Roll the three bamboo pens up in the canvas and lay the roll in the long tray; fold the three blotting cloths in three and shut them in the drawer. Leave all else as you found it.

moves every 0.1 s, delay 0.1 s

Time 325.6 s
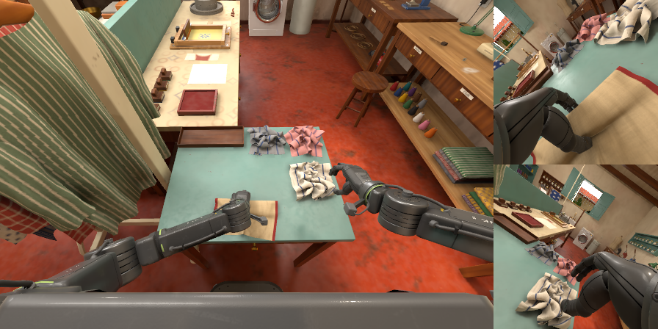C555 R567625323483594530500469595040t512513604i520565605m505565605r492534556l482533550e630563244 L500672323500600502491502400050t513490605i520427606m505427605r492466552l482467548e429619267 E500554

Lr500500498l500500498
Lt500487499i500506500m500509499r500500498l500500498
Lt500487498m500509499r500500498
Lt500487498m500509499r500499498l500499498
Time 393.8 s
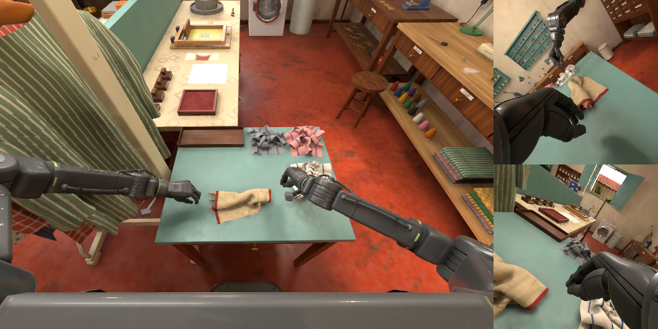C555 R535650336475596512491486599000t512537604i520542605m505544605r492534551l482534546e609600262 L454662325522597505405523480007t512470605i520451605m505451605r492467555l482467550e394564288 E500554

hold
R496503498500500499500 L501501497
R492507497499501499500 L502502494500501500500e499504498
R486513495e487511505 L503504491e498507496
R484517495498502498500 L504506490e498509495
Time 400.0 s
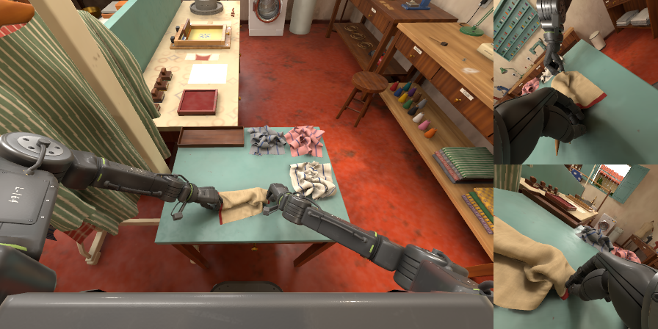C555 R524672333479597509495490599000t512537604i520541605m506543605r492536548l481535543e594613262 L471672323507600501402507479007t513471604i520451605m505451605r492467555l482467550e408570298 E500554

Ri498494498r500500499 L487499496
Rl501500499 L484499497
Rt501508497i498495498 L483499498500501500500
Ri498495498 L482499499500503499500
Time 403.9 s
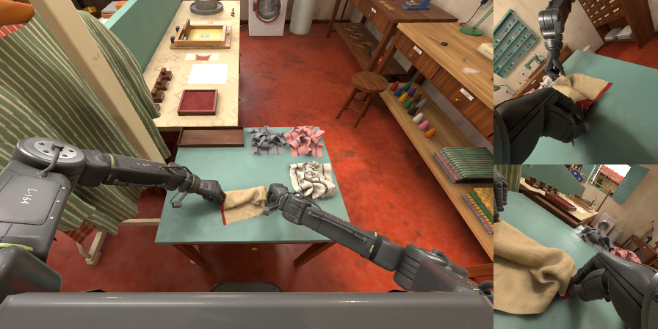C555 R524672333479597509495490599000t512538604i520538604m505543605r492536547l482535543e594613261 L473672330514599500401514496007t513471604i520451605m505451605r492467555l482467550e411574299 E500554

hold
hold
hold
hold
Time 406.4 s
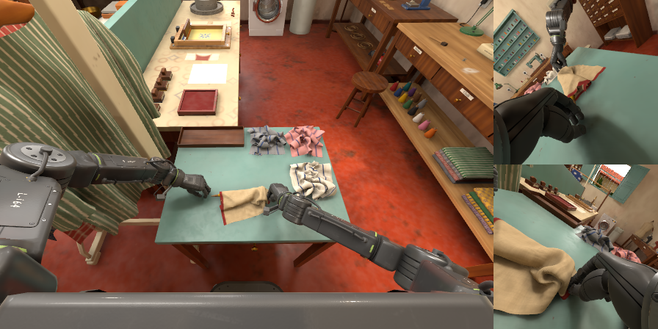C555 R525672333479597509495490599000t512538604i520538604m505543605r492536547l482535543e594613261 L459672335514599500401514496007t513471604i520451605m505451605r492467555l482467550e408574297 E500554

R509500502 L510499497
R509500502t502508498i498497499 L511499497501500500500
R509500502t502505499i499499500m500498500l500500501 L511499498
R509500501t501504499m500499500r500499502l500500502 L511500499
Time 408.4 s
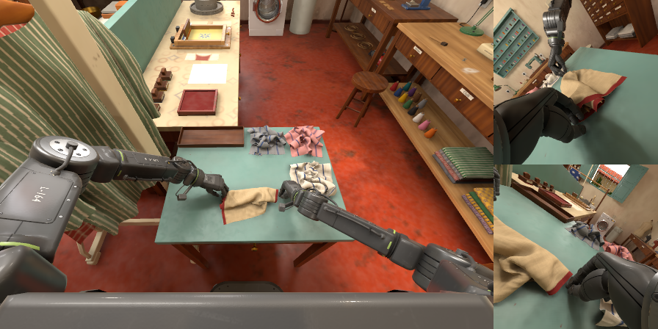C555 R536672336479597509495490599000t511536604i519540605m505542605r492534552l482534546e601608261 L476672336514599501401514496007t513471604i520451605m505451605r492467555l482467550e416575301 E500554

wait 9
Ri501502501
hold
hold
hold
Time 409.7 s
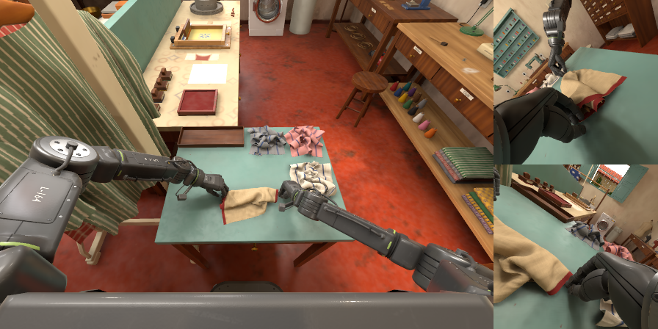C555 R536672336479597509495490599000t512537604i521541605m504543605r492534553l482534548e601608261 L476672336514599501401514496007t513471604i520451605m505451605r492467555l482467550e416575301 E500554

Rt501508497i498495498m500497499r500500499l500500499
Rt501510496i498493497m500496498r500500498l500500498
Rt501510496 L498499499
Ri498495498r500500498l501501498 L494499499
Rm500496498r500500498l501501498 L489499498
Rt501506498i498500500m500497499r500500498 L485498498t500501500i500499500m500499500
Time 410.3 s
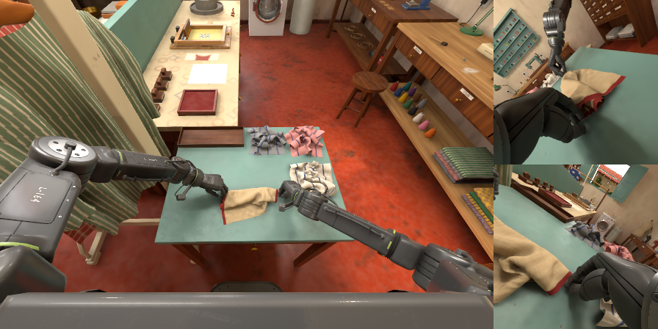C555 R536672336479597509495490599000t512539603i521539604m504543605r492534551l482534546e601608261 L475672336514599501401514496007t513471604i520451605m505451605r492467555l482467550e415575301 E500554

Rt501501500i499501500m500499500r499501499l500500499 L484497497500499500500t500506500i500493500m500493500
Ri499501500r499501501l500499501 L484496497499498500500t500511500i500488500m500489500
Rt501503499 L487494497499495500500
L488492496500491499500
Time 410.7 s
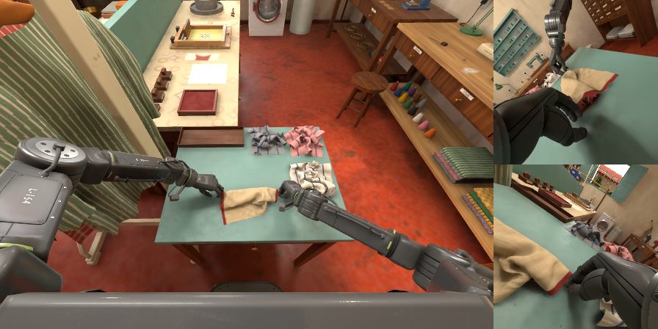C555 R536672336479597509495490599000t512538604i521542605m504543605r491535550l482534545e601608261 L469671335514599501401514495022t513478605i520443605m505443605r492467555l482467550e412574299 E500554

Rr500500501l500500501 L490488495500488498500
Rt501503499 L491484495501487498500
L493483495500488498500
Rm500499500 L496484496500490498500
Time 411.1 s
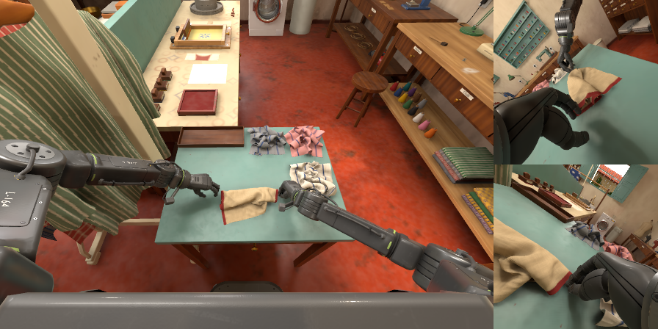C555 R536672336479597509495490599000t512538604i521542605m504543605r491535551l482534546e601608261 L466667334515599503403516482030t513482604i520439605m505440605r492467555l482467550e405571296 E500554

L498489496500493499500
Rt501502499
hold
hold
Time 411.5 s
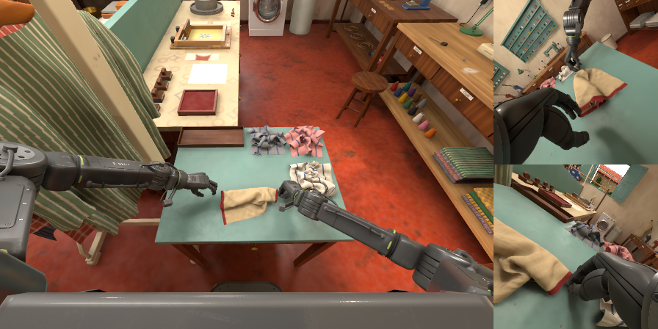C555 R536672336479597509495490599000t512538604i521542605m504543605r491535551l482534546e601608261 L465663333516599505405517474030t513482604i520439605m505440605r492467555l482467550e401569293 E500554

Lt500501500m500499500
R500498499t501499499i500501500m500502500 L502497499500497500500t500506500i500494500m500493500
R500496499t501488501i501510502m500512502r500500502l500500501 L504494498499492500500t500512500i500489500m500488500
R500493499500500501500t501477501i502521502m500520501 L507491498498487500500t500516500i500484500m500484500
R501490499t500476500i501520500m500521500l500500501 L509490498497483500500t500515500i500485500m500486500
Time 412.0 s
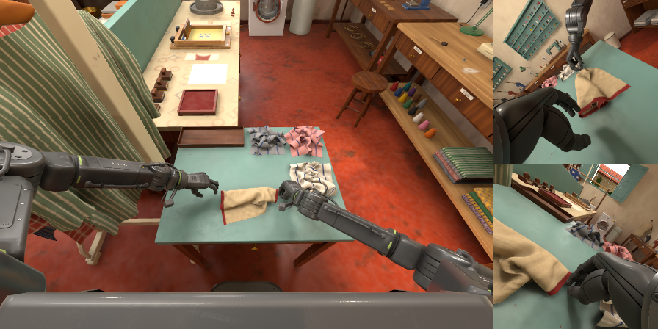C555 R536671336479597509495490599003t513532604i521547606m504549606r491535552l482534547e601608261 L466662333516599505406517469045t512489605i520432605m505431605r492467555l482467550e400568293 E500554

R501489499499500501500t500484500i500516499r500500502l500500501 L511490498497482501500t500510500
R501489499499501501500i498507498l500500501 L512490498497481501500
R501490499t500498500m501502500l500500501 L512491498497481501500
R501491499500501501500r500500501l501500501 L512492498497480500500m500499500
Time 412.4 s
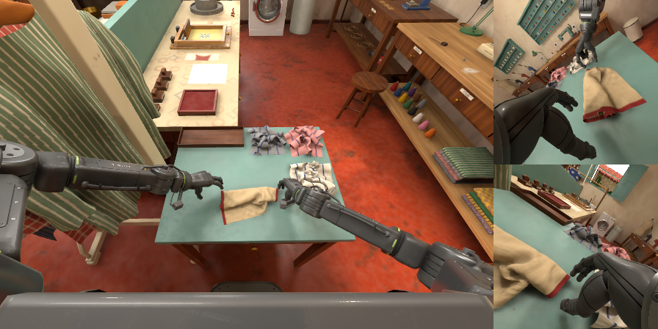C555 R536668336478597508495491599041t513512604i521565605m504566605r491535554l481534548e602606261 L470659333514599504415514449070t512502605i520419605m505420605r492467555l482467550e399567292 E500554

R500492499500500502500t500501500m501499500 L511494497497480501500
R500492499r500499501 L511495497497480501500
R500493499499500501500l500500501 L511496498497481501500
R500494500499501501500t500497500i500503500m500503499 L512497499498481500500t500503500i500497500m500497500
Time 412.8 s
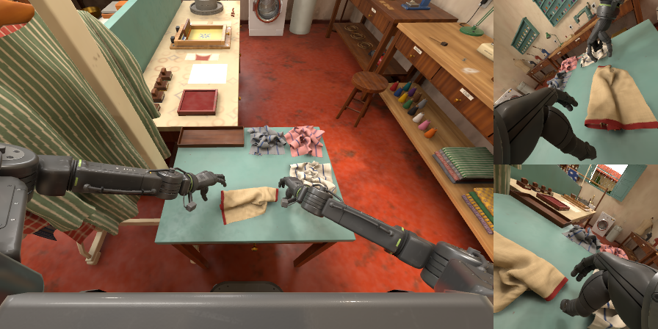C555 R537665336476597508496491599040t513513604i520566605m505566606r492534555l482534549e604605261 L473657332512599503430511430070t512502605i520419605m505419605r492467555l482467550e399568292 E500554

R500495500499501501500t500492500i500508500m500508499l500499501 L512498498498481500500t500508499i500495500m500492500e507512502
R499495499499501502500t500486500i500514500m500514500 L512499498497481500500t500508499i500495500m500492500e509511504
R497495499498502502500t500484500i500515500m500516500 L512501498497481500500i500495499m500494500e511512505
R495495499498502502500i500511500 L513502498497481499500e513514505
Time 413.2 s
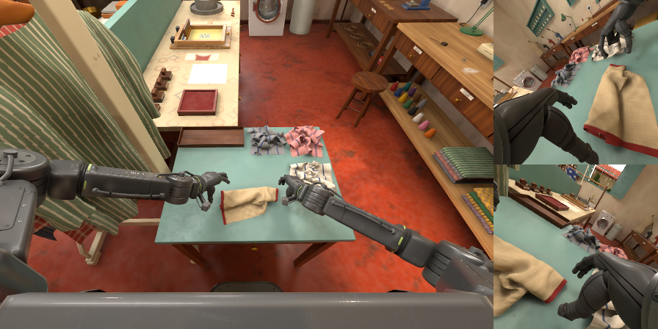C555 R536663336475597507497492600060t513503605i520576605m506576605r492534555l482533550e604605261 L477657332511599503448508415081t512509604i520414605m506412605r492467555l482467550e401572292 E500554

R492496499497503501500 L513504498497480499500
R491496499497503501500 L513504499497480499500
R489496499497503501500 L513506499497480499500
R489496499498502502500 L513506498498481499500
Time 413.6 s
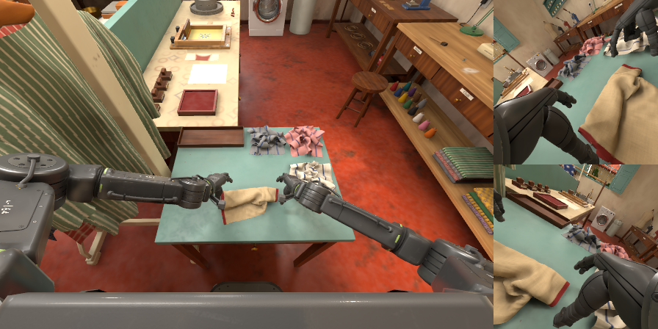C555 R534662336474596504501496600078t513494604i520584605m506584605r492534555l482533550e603606262 L482658332512599501469505405081t512510603i520411604m506410605r492467555l482467550e405577294 E500554

R489497498498502502500e494502507 L512507498498481499500
R489498498498502502500 L511507498498481500500
R490499498498502501500 L508508499497482500500
R491500499498502501500 L507508499497483500500e517512504
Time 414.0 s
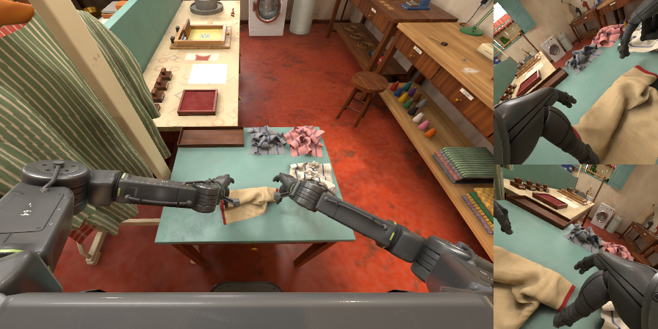C555 R530661335471596503503498600078t513494604i520584605m506585605r492534555l482533550e601606264 L486661332512599501492502400081t512510603i520411604m506410605r492467555l482467550e411583295 E500554

R492505499 L505509499498487499500e515510503
R493510499 L504510499499490500500
R494513499 L503509499500494500500
R496512499 L502508499500496500500
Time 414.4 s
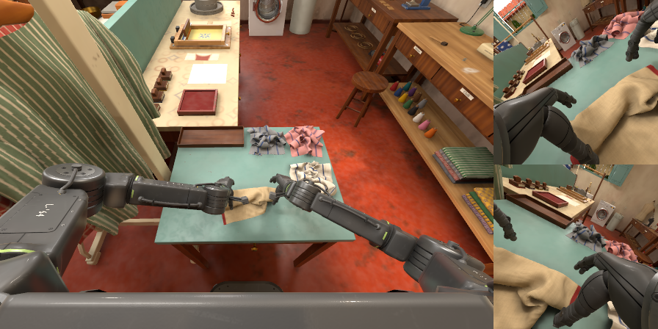C555 R527664335471596501505500600078t513494604i520584605m506585605r492534555l482533550e598608265 L488664332512599500508499400081t512510603i520411604m506410605r492467555l482467550e416587295 E500554

R497507499
L500502499500499500500
hold
R500500499
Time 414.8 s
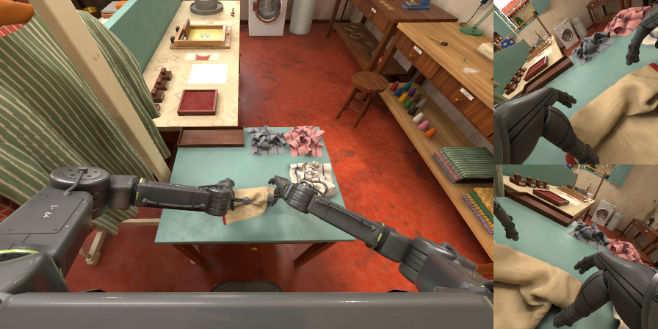C555 R526666335471596502505500600078t513494604i520584605m506585605r492534555l482533550e596609265 L488666332512599500510499401081t512510603i520411604m506410605r492467555l482467550e418589295 E500554

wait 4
R500503499 L499503499
R500507499 L499507499
R500510499 L500510499
R500511499500501500500 L500511499
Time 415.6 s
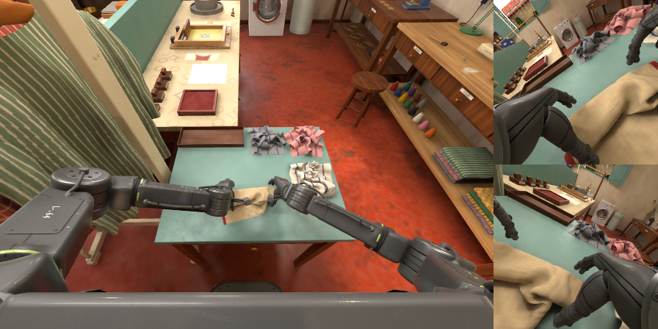C555 R526668335471596501505500600078t513494604i520584605m506585605r492534555l482533550e596610264 L488667332512599500510499401081t512510603i520411604m506410605r492467555l482467550e418590295 E500554

R500511499 L500511499
R500510499 L499510499
R500506499 L500507499
hold
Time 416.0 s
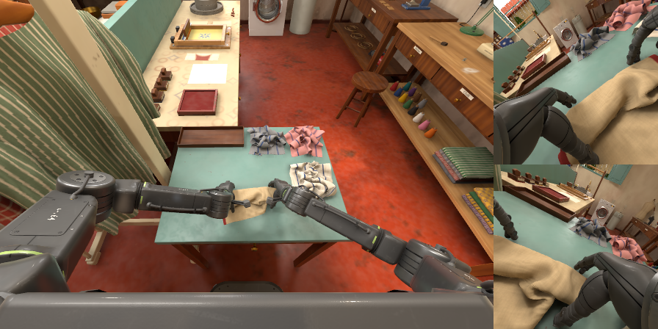C555 R526672335471596502505500600078t513494604i520584605m506585605r492534555l482533550e594611264 L488671332512599500510499401081t512510603i520411604m506410605r492467555l482467550e419592294 E500554

R500501499
hold
Rm499500501
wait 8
Rm499501500
hold
hold
Rm499501501
hold
hold
hold
Rm499502500
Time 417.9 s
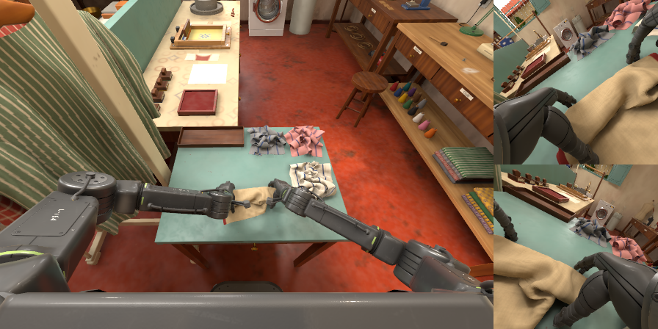C555 R526672336471596502505499600078t513494604i520584605m505585605r492534555l482533550e594611264 L488672332512599500510499401081t512510603i520411604m506410605r492467555l482467550e420592294 E500554

hold
hold
hold
hold
hold
hold
Rm499502500
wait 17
Rm499503499
hold
hold
hold
Rm500501501
hold
Rm500500501
Rt500503501i500499501m500498501 Lt500496501i500504501m500505500
R499500498499499501500t500508502i499496501m500496501r500500499l501500499 Lt500491503i500506502m500503501
Rt500509502i499495501m500495501r500500497l501500498 Lt500494501i500505501m500502500
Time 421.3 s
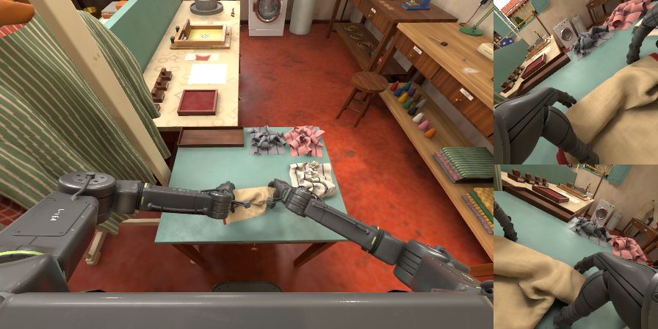C555 R526672336471596502506499600077t513495605i520585606m505586605r492534555l482533550e594611264 L488672332512599500510499401081t512508604i520413605m506413605r492467555l482467550e419592294 E500554

Rt500508501m500494500 L500500498t500498500
R499501498499500500500t500504500m500495500l500500498 Lt500497501i500502500m500502500
Rt500503500i500499500r500500498l500500498 L500499496t500499500
Rt500501500r500500498 Lt500496500i500504500m500505500
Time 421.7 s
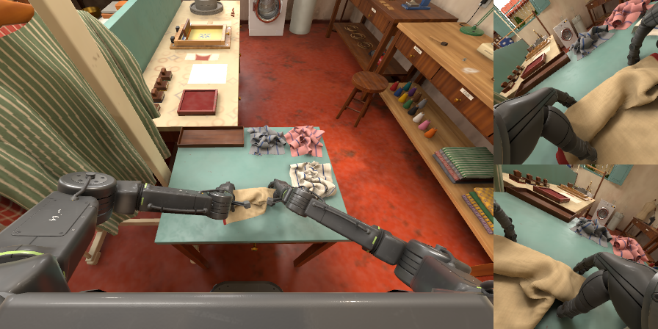C555 R526672335470595502505500600064t513504606i519580606m506583605r492534553l482533548e594611263 L488672331512599500510499401076t512504605i520417606m506414605r492467555l482467550e419592294 E500554

Rt500502500i500499500m500496501r500500498l501501498 L500499496t500498499
Rt500500499r500500498 L500500497t500498500i500504500m500504500
Rt500501500i500499500r500500498l500501498 L500500497t500498500i500503500m500505500
Rr500501498 L500500497t500496500i500504500
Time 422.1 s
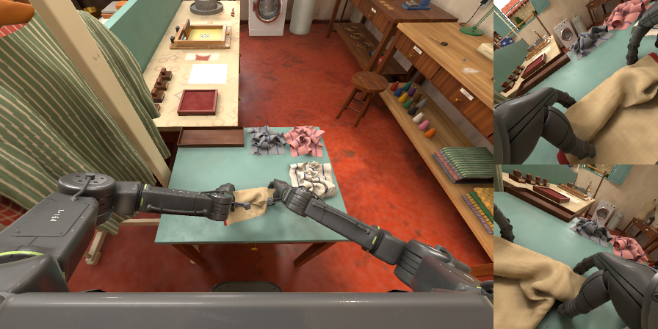C555 R526672335470595502505500600062t513506606i519578606m506583605r492534550l483534545e594611264 L488672330512599501510499401067t513500605i520422606m505419605r492467555l482467550e419593294 E500554

Rt500502500i500498500m499495500 L500499496t500497500m500505500
Rt500501500i500499500l500501499 Lt500497500i500504500m500505500
Rt500501499r500501499 L500499496t500497500
Rt500501499i500499499m499495500 Li500504500m500505500
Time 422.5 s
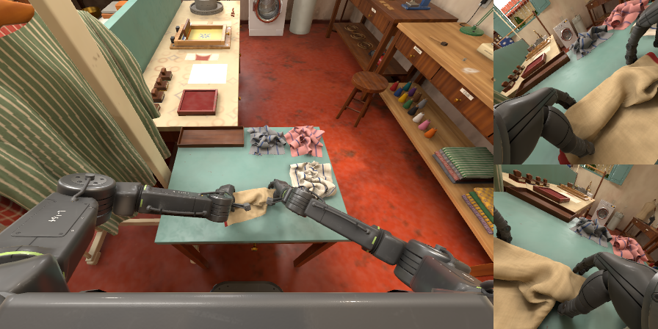C555 R526672335470595502505500600059t513507606i519577606m506581605r492535549l482535544e594611263 L488672330512599500510499401059t513497605i520425606m505425605r492467555l482467550e419593293 E500554

Rt500502500 L500500496i500504500
Rt500503499i500497499m500493500r500501499l500500499 Lt500497500m500504500
Rt500504500i500496500m500493501 L500499496i500504500
Rt500504499i500496500m500493500 L500499497i500505500m500504500e502498502
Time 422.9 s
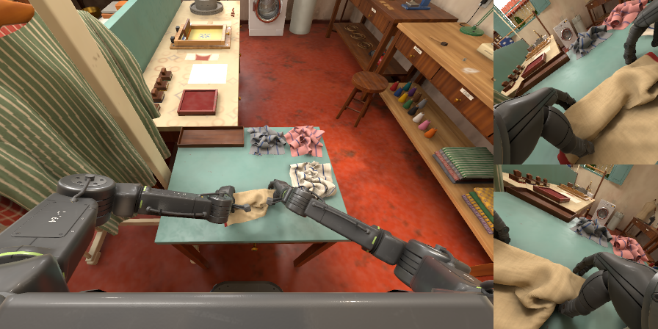C555 R526672335470595502505500600056t513509605i519575606m506579605r492535548l482535543e594611264 L488672329512599500510499401056t512496605i520426605m505429606r492467555l482467550e419593293 E500554

Rt500506499i500495500m499492500 L500499496t500496500
Ri500495500m499492500
Rt500505499i500494500m499492500 Li499505500
Rt500505500i500494500m500492500 Lt500501500
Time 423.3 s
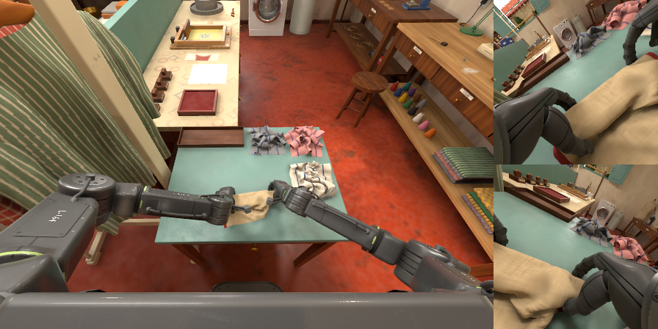C555 R526672335470595501505500600042t513515604i519569606m505572605r492536547l482535543e594611264 L488672328512599500510499401053t512496605i520428605m505432606r492467555l482467550e419593293 E500554

Rt500505500m500493500 Lm500503500
Rt500506499i500495499m500493499 Lt500496500i500501500m500502499
Rt500505499i500495499m500493500 Lt501489500i500503500m500504499r500499498l501499498
R500500499t500505499i500495499m499494500 Lt501488500r500500497
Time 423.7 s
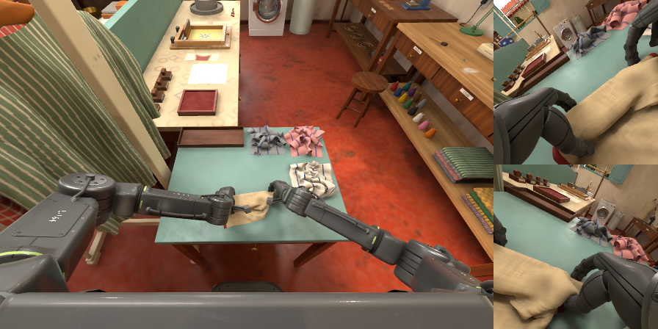C555 R526672335470595501505500600029t513521604i519562605m506564604r492536547l482535543e594611264 L488672328512599500510499401052t512496605i520429605m505435605r492467555l482467550e419593293 E500554

Li500505500m500504500
Rt500504500i500497500m500496500 Lt500492499i500506499m500505499r500500498l500500498
Ri500497500m500496500 Lt500493499i500506499m500506499r500500498
Rt500503500 Lt500493499i500506499m500506499r500500498l500500498
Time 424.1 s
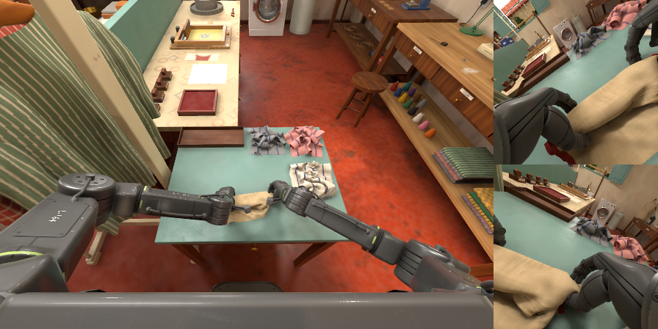C555 R526672335470595501505500600021t513525603i519558604m505560604r492536547l482535543e594611264 L488672328512599500510499401038t514486604i520434605m505438605r492466552l482467548e419593293 E500554

Rt500503500i500497500m500496500 Li500505500m500505500r500500498l500500498
Rt500503499i500497500 Lt500493499i500505500m500505500r500500498
Rt500503499i500497500m500497500 Lt500494500r500500498l500499498
Rt500503500i500497500m500497500 Lt500497500m500503500r499499499
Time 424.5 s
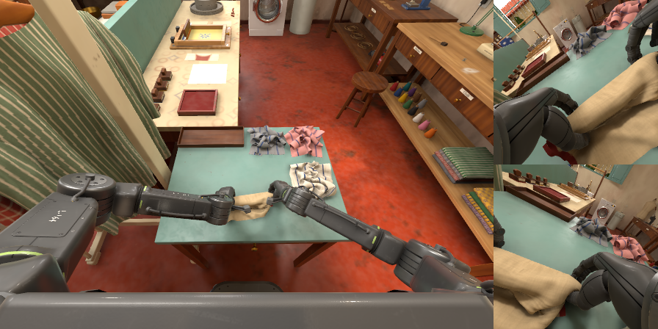C555 R526672335470596501505500600014t513529603i519555605m505556604r492536547l482535543e594611264 L488672328512599500510499401032t513484604i520437605m505443605r492466550l482467545e419593293 E500554

Rt500503500 Ll500499500
Ri500498500m500498500 Lt500497500i500504500m500502500r500499501l500500501
Rt500503499i500497499m500497499
Lt500496500m500502500
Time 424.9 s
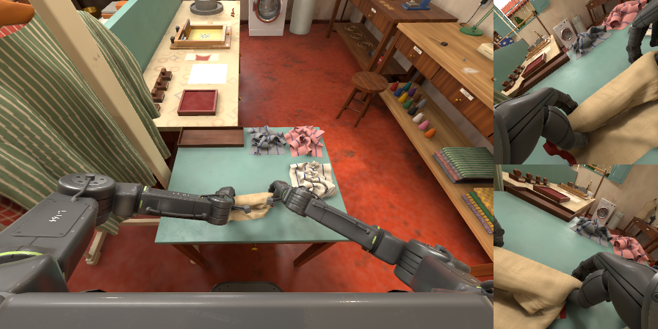C555 R526672335470595501505500600009t513532603i519552605m505553604r492536547l482535543e594611264 L488672328512599500510499401029t513483604i520439605m505446605r492465549l482466545e419593293 E500554

Rt500501500i500498500m500498500 Li500504500m500502500r500500501l501501501
Rt500498501i500500501m500500501r500500501l500500501 Lt500495499
Rm500501501r500499502l501499502 Lt500495499i500504499m500502499
Rm500500501 Lm500502499
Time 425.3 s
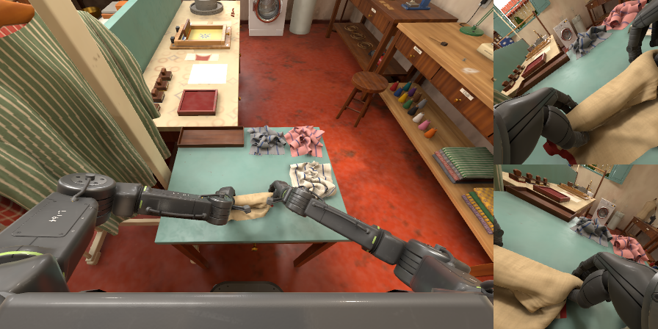C555 R526672335470595501505501600007t513531603i519551605m505551604r492536548l482535543e594611264 L488672328512599500510499401025t513482604i520441606m505448605r492465550l482467546e419593293 E500554

Ri501499500r500499502l501499502 Lm500502500
Rt500501500
Rm500499500
Rt500503500i500498500
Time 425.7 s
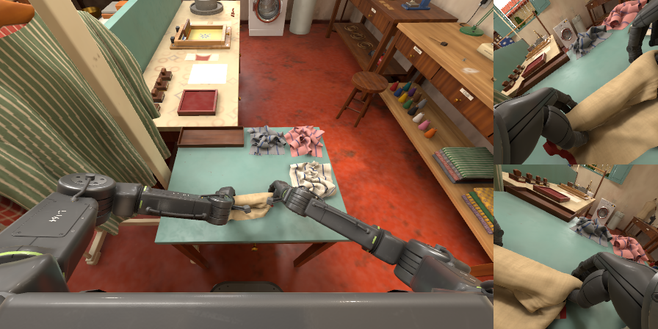C555 R526672335470595501505500600007t513531603i520550605m505551605r492535550l482534545e594611264 L488672328512599500510499401023t513481604i520442605m505450605r492465550l482467546e419593293 E500554

Rt500503499i499498499m500498499
Rt500505499i499497499m500497499r499501499l500501499
Rt500506498i499497499r499501498
Rt500502500i500498500m500499500
Rt500499500i500499500r500500499
Rt501500500r500500501l500499501
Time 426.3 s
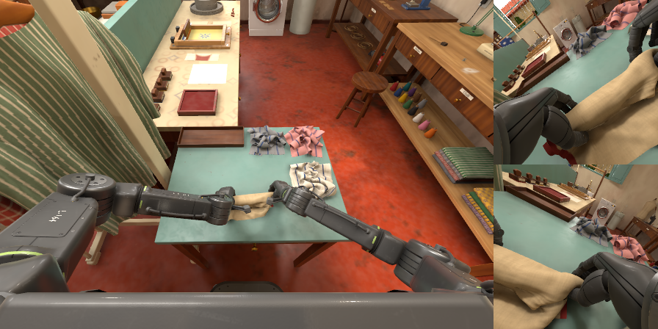C555 R526672335470595501505501600003t513533603i519549605m506550604r491536549l482535544e594611264 L488672328512599500510499401023t513481604i520441605m505450605r492465550l482467546e419593293 E500554

Rt500502500i500498500m500498500
Rt500501500i500499500m500499500
Rt500502500i500498500
Rt501504499i500497499m499498499
Rt501505498m499497499r500500499l501501499
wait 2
Rt501505498i499497499m500497499
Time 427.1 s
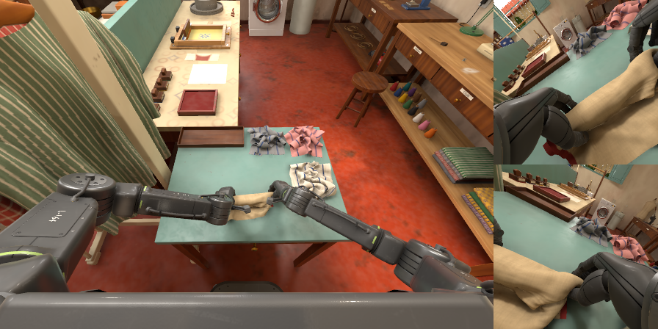C555 R526672335470595501505501600003t513533603i520548605m505549604r491535549l482534545e594611264 L488672328512599500510499401023t512481604i520441605m505450605r492465550l482467546e419593293 E500554

R500499499r500500499l500500499
R500498498 L500497499
R500496498t501505499r500501498 L500495499
R500493498501500499500t500502500i500499500m500499500r500500499 L500493500
R500491499t500501500r500500501l500500501 L500492500
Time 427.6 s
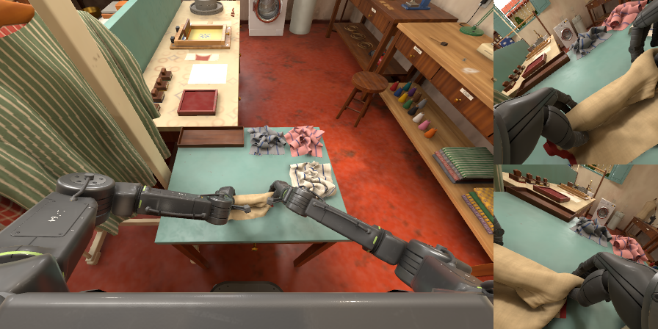C555 R526671335470595501505501600001t513534603i519547605m505548604r491536548l482535543e595611263 L488671328512599501510499401023t512481604i520441605m505450605r492465550l482467546e419592293 E500554

R500490499r500499502 L500490500501501500500
R500490499502500500500r500499502l500499502 L500490500
R500489499r500499502 L499490501501502501500
R500489500503500500500 L499489501501502501500
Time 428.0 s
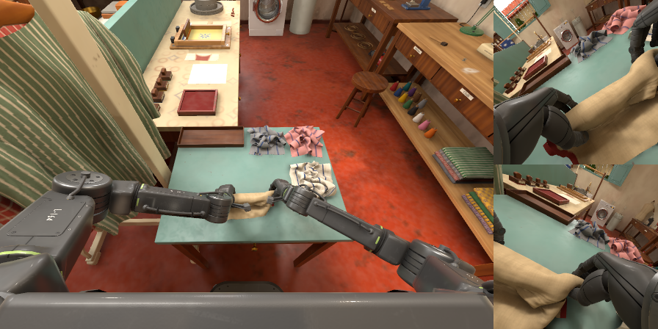C555 R526668335471596502505499600002t513533603i519547605m505548605r492535549l482534545e596611263 L488668328512599501510500400023t512481604i520442605m505450605r492465550l482467546e418591294 E500554

R500488501503500500500l501500501 L498488503502502500500
R499488502503500500500 L497488505503502500500
R498487502503500500500 L497488507503503500500
R497487504503500500500 L497487508503503500500e495490504
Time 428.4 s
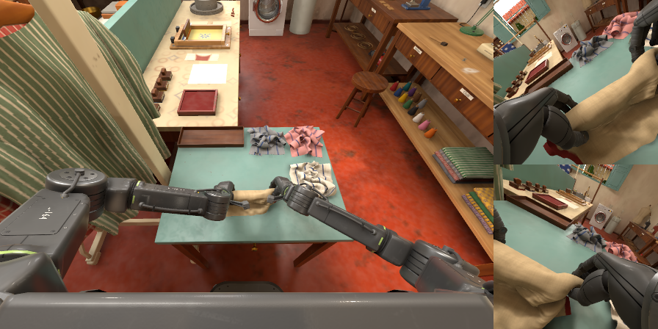C555 R526664335471596506505496600002t513533603i519547605m505548605r492534551l482534546e596610263 L488664330512599503507502400023t513481604i520442605m505450605r492465550l482467546e416589294 E500554

R497487505504500500500 L496487510503503500500e495488505
R497488506504500500500 L495487511503503500500
R497488506504500499500 L495487512503503500500
R496488506504500499500 L496487511503503500500
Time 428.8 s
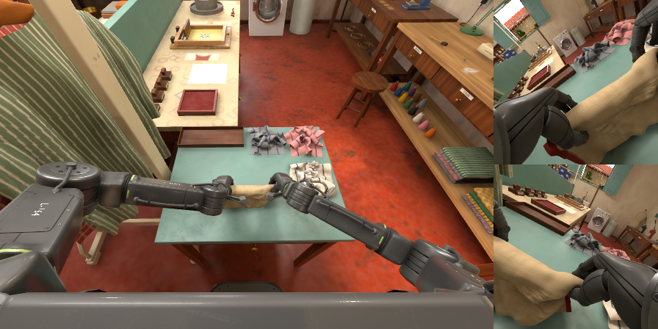C555 R526660337471595509505492600002t513533603i519547605m505548605r492535551l482534546e596610263 L487660333512599506504505400023t513481604i520442605m505450605r492465550l482467546e414586295 E500554

R496488505504500500500e499498506 L496488511503503500500
R497489506503500500500 L496489511503503500500i499503500
R497490506503500500500 L495490511
R497490507503500500500 L495490511502502500500
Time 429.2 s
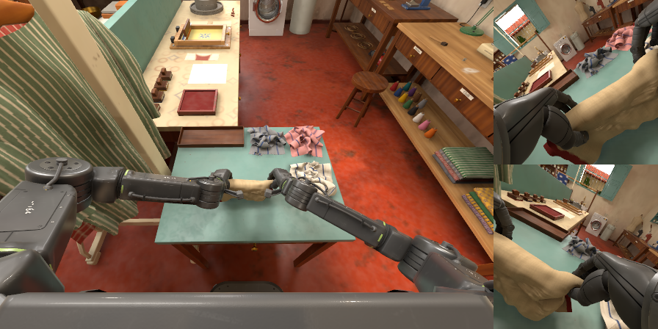C555 R524656340472595514505487599002t513533603i519547605m505548605r492535551l482534546e596609265 L485656338512599509500509400023t513481604i520442605m505450605r492465550l482467546e413583296 E500554

R496490507503500500500 L496490511502502500500i500503500
R496491508503500500500 L496490512503503500500t500495500
R496492508503500500500 L495491512503502500500m500501500
R497493508503500500500 L495492511502502500500i500504499
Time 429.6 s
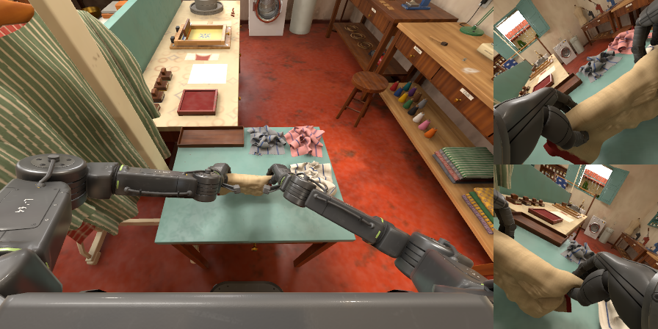C555 R523653343472594517505484599002t513533603i519547605m505548605r492535551l482534546e595609267 L484653342512599511497512401023t512481605i520442606m505450605r492465550l482467546e411580296 E500554

R497493507503500500500 L496494509502502500500t501494499m500502500
R498495504 L498495506i499505500
R499497502 L499497503i499504500
Lt500494499
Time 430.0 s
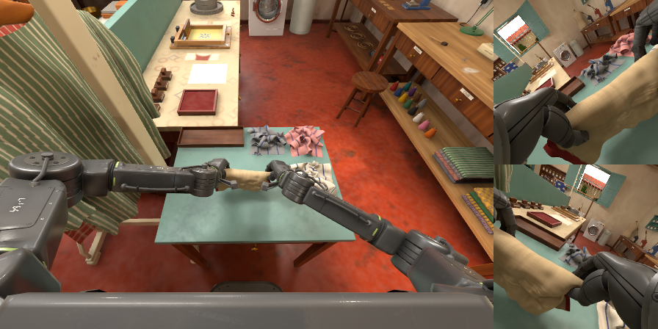C555 R522651345472594519505481598002t513533603i519547605m505548605r492535551l482534546e594609268 L482651345512598513495514401021t513480605i520443606m505452605r492465550l482467546e410579296 E500554

Lt500493499i500504499m500501500
Li500504499
hold
Lm500501500
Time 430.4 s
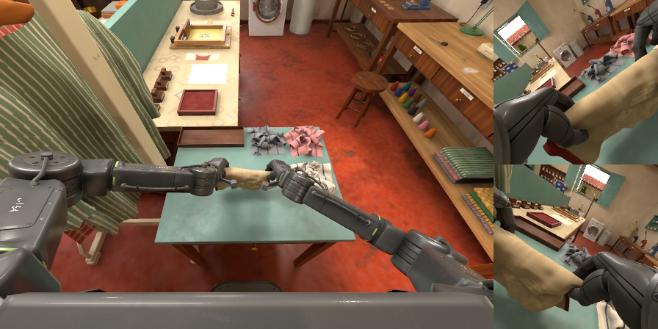C555 R522651346472594520505481598002t513533603i519547605m505548605r492535551l482534546e594609268 L482651346512598513495514401018t513479605i520445605m505452605r492465550l482467546e410579296 E500554

hold
Li500503500
R499499499 Lt500494499
R496498502501500500500 L497498502
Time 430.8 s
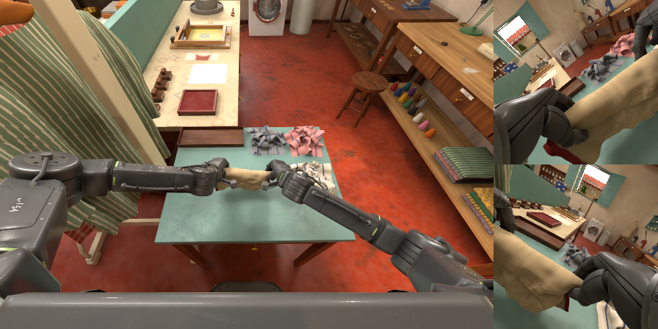C555 R522651346472594520505481598002t513533603i519547605m505548605r492535551l482534546e594609268 L482651346512598513495514401017t513479605i520445605m505453605r492465550l482467546e410579296 E500554

R492497506502499499500 L493497506501500499500i499504499m500501500
R487495511503498499500 L487495512502500499500e494493499
R483494516503498499500 L482494516503500499500e492491498
R480492519504498500500 L479493519504500500500t500493499
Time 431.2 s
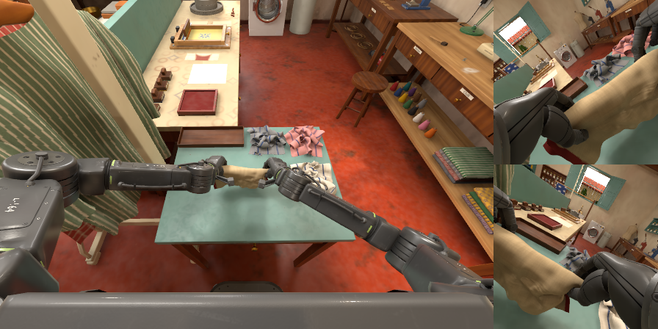C555 R519650348472594521503479598002t513533603i519547605m505548605r492535551l482534546e592610270 L480650349513598514495515401016t513479605i520447605m505454605r492465550l482467546e409578296 E500554

R479492520504498500500 L478492519504500500500m500501499
R479492519505498500500 L479492519504500500500t500491498i500503499m500502499
R480492519505498499500 L479492519503499499500t500490498i500504499r500500499l500499499
R480492519505498499500 L479492520503499499500i500504499
